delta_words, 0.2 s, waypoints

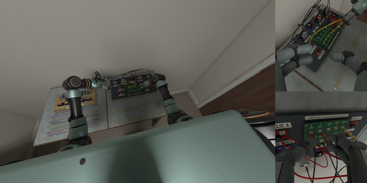R 38 716 467, -49 84 23, -84 -38 -40, 18, tips 0 -18 146, 12 17 147, -12 17 147. L -208 544 394, 54 67 51, 68 0 -73, 29, tips 0 24 130, 12 -23 130, -12 -23 131. Base. Camera 812, 0 86 51, 100 0 0

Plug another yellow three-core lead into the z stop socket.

R right 8 up 29 near 10 ccw 4 open 1t500499500i500501500m500501500 L right 0 tipaway 0 open 1t500501500i500500500m500499500 B500500500
